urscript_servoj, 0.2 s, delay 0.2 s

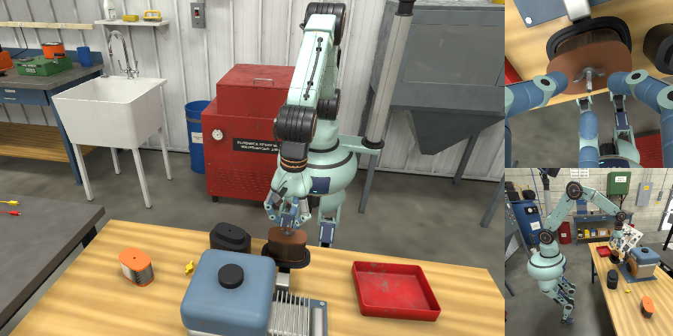R joints 1 26 90 0 57 129, 522 -4 235, -1 0 -100, -63 -77 1, 39, tips 0 -29 146, 23 13 146, -23 13 146. Torso joints 287. Base. Camera 1132 89 740, -82 -26 -51, -30 95 1
servoj([0.0089, 0.4583, 1.5741, 0.0025, 0.9951, 2.2470])
rq_move(186)
set_thumb([0.000, -0.029, 0.146])
set_index([0.023, 0.013, 0.146])
set_middle([-0.023, 0.013, 0.146])
set_torso([0.287])
set_base([0.000, 0.000, 0.0000])

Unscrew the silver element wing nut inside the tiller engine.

servoj([0.0063, 0.4972, 1.6166, 0.0026, 0.9091, 2.7980])
rq_move(183)
set_thumb([0.000, -0.026, 0.147])
set_index([0.022, 0.013, 0.146])
set_middle([-0.023, 0.013, 0.147])
